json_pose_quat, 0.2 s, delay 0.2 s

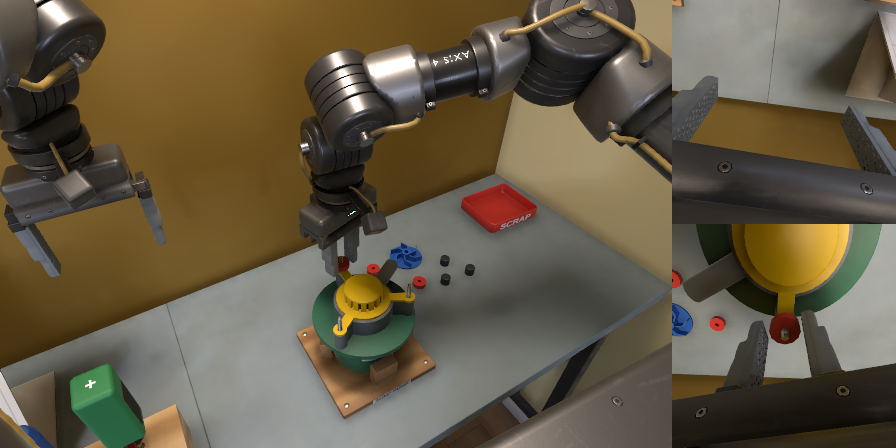R 504 49 959, -1 0 -100, -35 94 1, 31. L 532 343 1087, 0 0 -100, 0 100 0, 110. Camera 70 231 1432, 71 -29 -65, -41 -91 -4
{"right": {"position": [0.504, 0.049, 0.959], "rotation": [0.002, 0.180, -0.984, -0.003], "gripper": 0.031}, "left": {"position": [0.532, 0.343, 1.087], "rotation": [0.001, 0.000, -1.000, 0.000], "gripper": 0.110}}

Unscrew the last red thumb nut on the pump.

{"right": {"position": [0.504, 0.050, 0.960], "rotation": [-0.001, 0.526, -0.850, 0.002], "gripper": 0.000}}
